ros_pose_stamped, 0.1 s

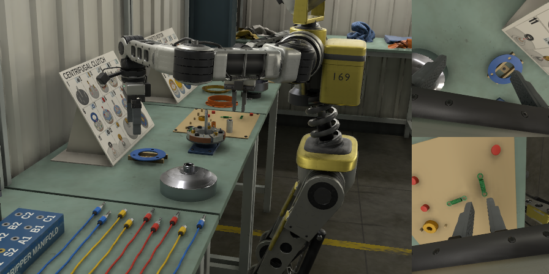R 300 -344 46, 0 0 -100, -100 -6 0, 23. L 467 261 136, 0 0 -100, 50 -86 0, 110. Base. Camera -89 1574 560, 25 -92 -31, -96 -27 3
right_pose: {position: {x: 0.2995, y: -0.3441, z: 0.0457}, orientation: {x: -0.728, y: 0.685, z: -0.001, w: 0.001}}
right_gripper: {position: 0.0227}
left_pose: {position: {x: 0.4665, y: 0.2611, z: 0.1356}, orientation: {x: -0.965, y: -0.261, z: 0.001, w: 0.001}}
left_gripper: {position: 0.1098}
base: {forward: 0.0000, left: 0.0000, turn_left: 0.000}

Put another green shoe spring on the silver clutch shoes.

right_pose: {position: {x: 0.2937, y: -0.3652, z: 0.0342}, orientation: {x: -0.730, y: 0.683, z: -0.001, w: 0.001}}
left_pose: {position: {x: 0.4666, y: 0.2612, z: 0.1355}, orientation: {x: -0.965, y: -0.261, z: 0.001, w: 0.001}}
